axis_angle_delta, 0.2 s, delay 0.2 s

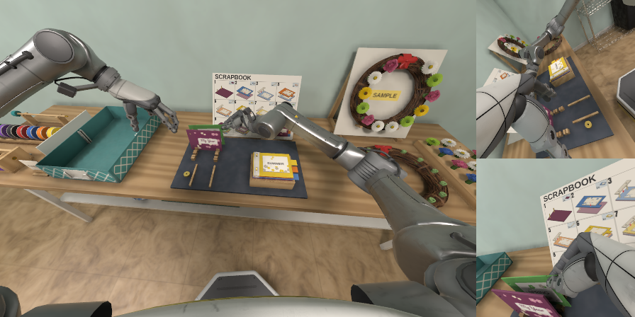R 711 26 136, 12 83 -54, 99 -14 1, 0, tips 17 43 134, 18 56 135, 7 48 69, -11 45 61. L 560 241 247, 0 0 -100, -3 100 0, 104, tips 9 10 133, 25 -113 135, 7 -112 135, -11 -44 71. Base. Head -3 48. Camera 135 -3 565, 66 -4 -75, -5 -100 0

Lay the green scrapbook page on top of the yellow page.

right position: -0.8 -5.1 9.5; rotation: -0.28 0.43 0.86 0.1; thumb: 0.3 2.1 -0.9; index: 0.4 -1.8 -0.8; middle: 0.0 0.1 0.0; ring: 0.0 0.2 -0.1
left position: 0.0 0.0 0.0; thumb: 0.0 0.0 0.0; index: 0.0 0.0 0.0; middle: 0.0 0.0 0.1; ring: 0.0 0.0 0.0
base: 0.0 0.0 0.0
